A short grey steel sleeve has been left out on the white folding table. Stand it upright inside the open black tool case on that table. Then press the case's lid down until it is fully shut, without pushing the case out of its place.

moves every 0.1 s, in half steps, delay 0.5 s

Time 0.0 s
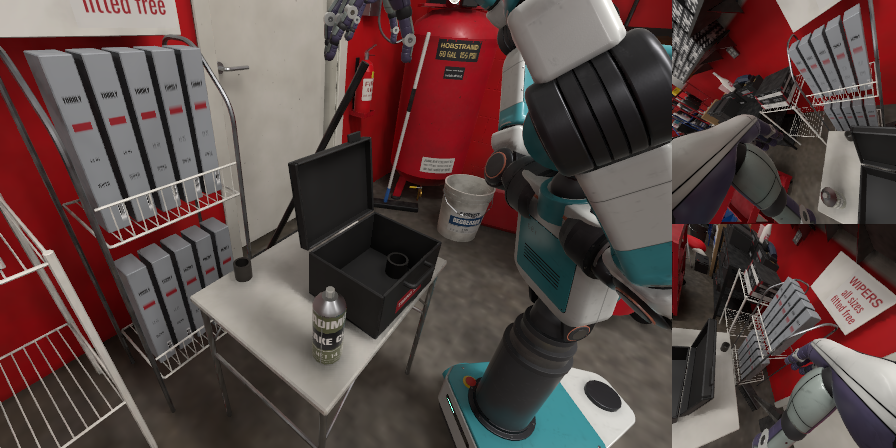C533 R523513486500600500401500488093t515490622i521603619m504605623r487605619l472601598e616505480 L512512382500600500599500512093t515510622i521397619m504395623r487394619l472398598e560516325

hold
R500504500 L500506500
R496520499e494518499 L496520499e493518497
R494536499500500498500e490538497 L494538499500500498500e490534497
R494550499e492548499 L492552499e487544492
R498554500e501550504 L498554500e486544486
R502546500e500548502 L504546499e490540487
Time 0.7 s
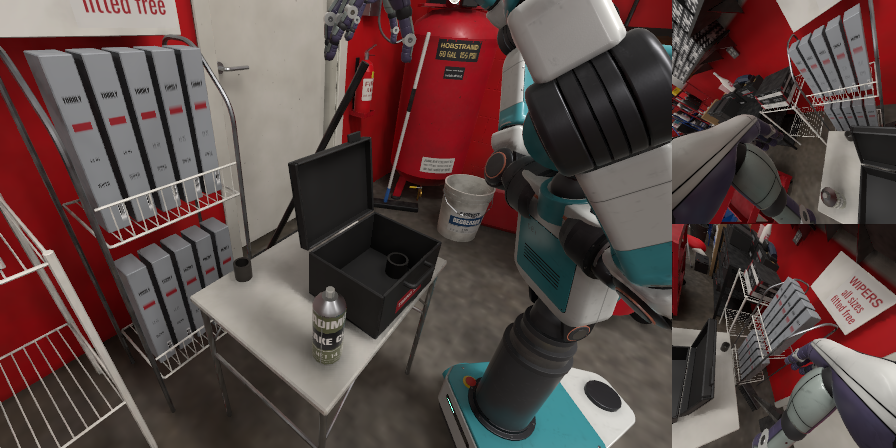C533 R523513486500600500401500488093t515490622i521603619m504605623r487605619l472601598e616505480 L512513382500600500599500512093t515510622i521397619m504395623r487394619l472398598e560516325

R502542500e498546500 L502540500e493536491
R502538500e498546500 L502538500e493534493
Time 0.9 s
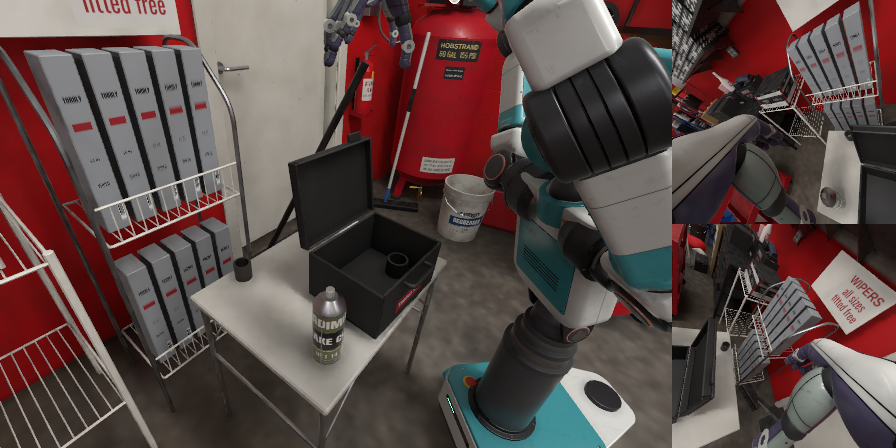C533 R522519486501600500401501488093t515490622i521603619m504605623r487605619l472601598e615509480 L511519382501600500599499512093t515510622i521397619m504395623r487394619l472398598e559520324

R506534501e500546500 L506534501e495532495
R508526501e497544496 L508524501e498528498
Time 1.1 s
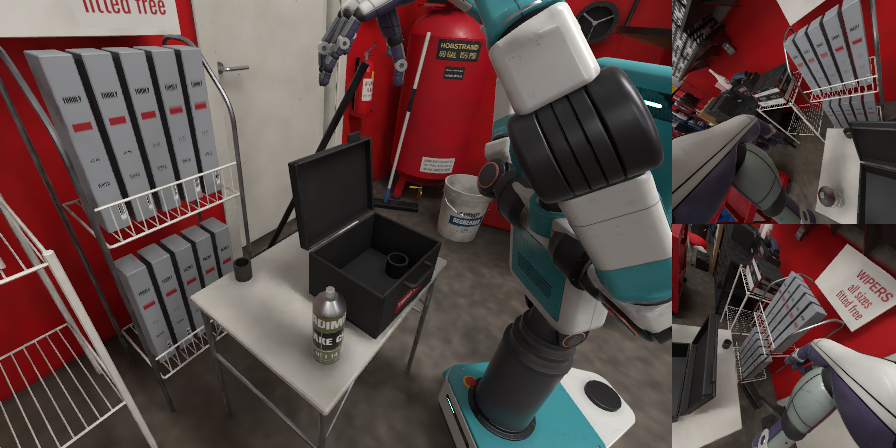C533 R521524486501600500401501488093t515490622i521603619m504605623r487605619l472601598e615514480 L510523382501600500599499512093t515510622i521397619m504395623r487394619l472398598e557525323

R508510501500500502500e499528496 L508508501500500502500e502516502
R506498499 L506498501
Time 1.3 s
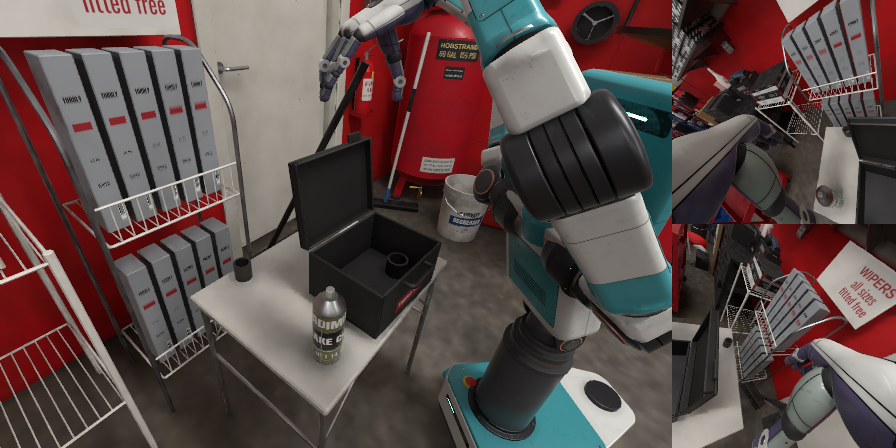C533 R521529486501600500401501488093t515490622i521603619m504605623r487605619l472601598e615519480 L510528382501600500599499512093t515510622i521397619m504395623r487394619l472398598e556529322

hold
hold
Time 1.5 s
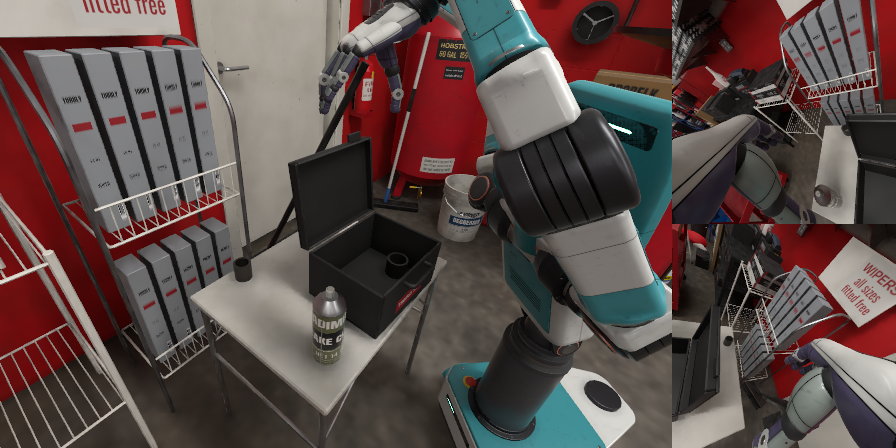C533 R522533486501600500401501488093t515490622i521603619m504605623r487605619l472601598e615524480 L511532382501600500599499512093t515510622i521397619m504395623r487394619l472398598e555533321

hold
L482514503502502500500t500499500i500501500m500501500r500501500l500501500e499504494
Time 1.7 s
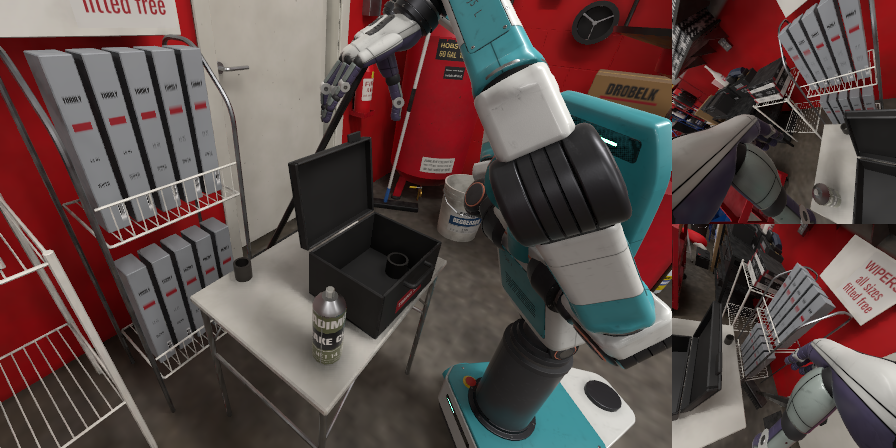C533 R522534486500600500401500488093t515490622i521603619m504605623r487605619l472601598e615528480 L511533382500600500599500512093t515510622i521397619m504395623r487394619l472398598e555535321

L463528507504506501500t500496500i500504501m500504500r500505500l500503502e494508489
L439544511506508501500t500492500i500507502m500508500r500508500l500505503e478522489
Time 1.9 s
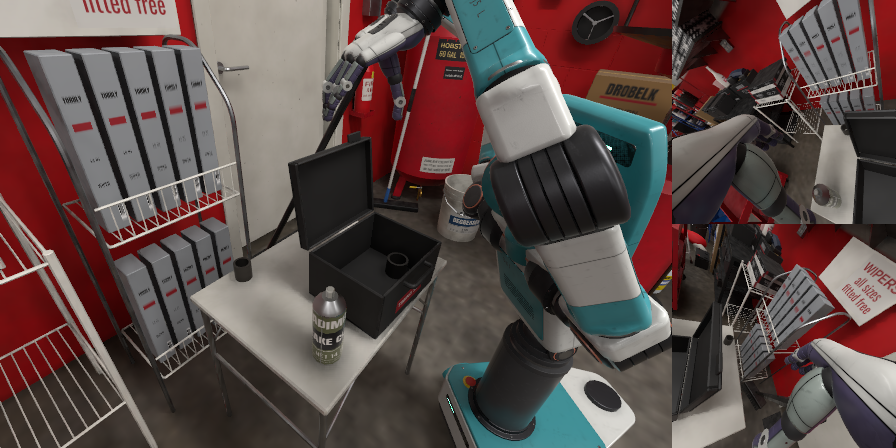C533 R523534486500600500401500488093t515490622i521603619m504605623r487605619l472601598e615528480 L512533382500600500599500512093t515510622i521397619m504395623r487394619l472398598e556534322

L423556515508510501500t500490500i500509503m500510500r500510500l500507504e465538493
L415564516510512501500t500496500m500505500r500504500l501506503e459544496
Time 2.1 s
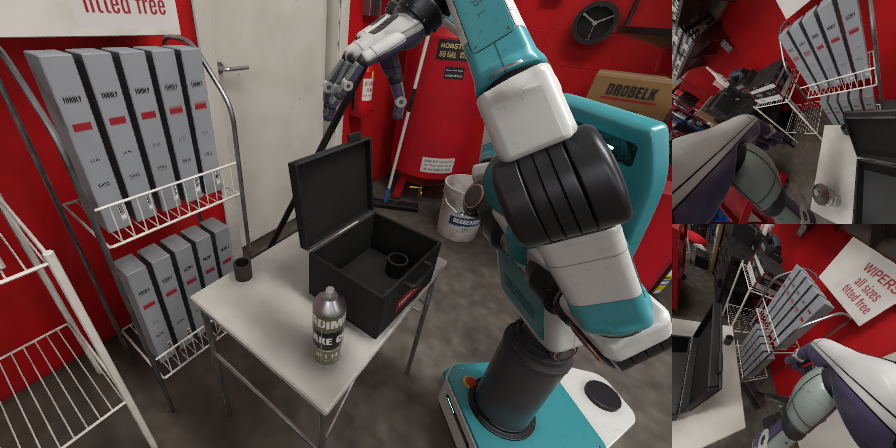C533 R523534486500600500401500488093t515490622i521603619m504605623r487605619l472601598e615528480 L512533382500600500599500512093t515510622i521397619m504395623r487394619l472398598e556535321

R500500500 L411566517510512503500t500496500i500501501m500505500r500504500l500503501
L413562516511512505500t500497500i500501500r500503500l500502501
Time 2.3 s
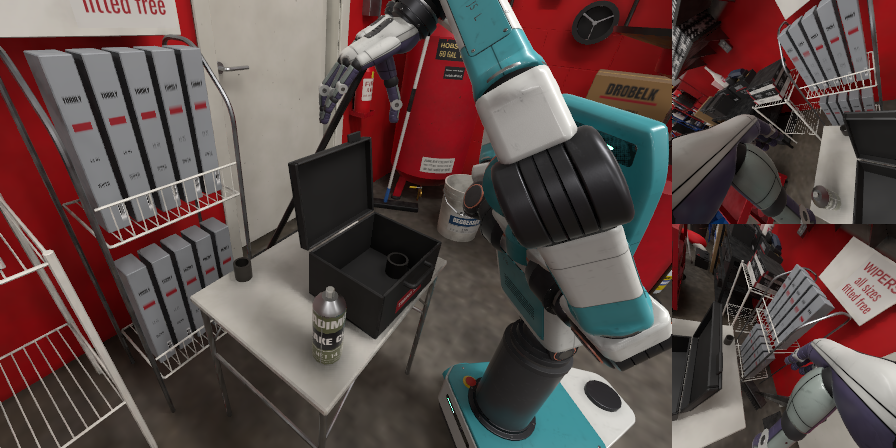C533 R523534486500600500401500488093t515490622i521603619m504605623r487605619l472601598e615528480 L506538383500600502600500509093t515507622i521399620m504398623r488398620l472400599e555535320

L414562518508510503500t500496500i500502500m500501500
L414564518508510503500t500486500i500508501m500503500
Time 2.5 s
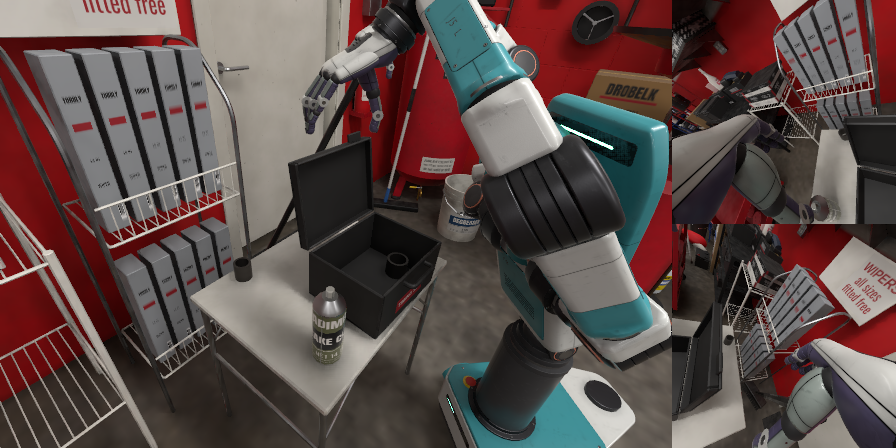C533 R523534486500600500401500488093t515490622i521603619m504605623r487605619l472601598e615528480 L497544385500600505600500505082t515501622i521405622m504404623r488404620l472405602e551539320

L414566518510512503500t500499500i500500501m500501500
L413564516510512503500i500499500
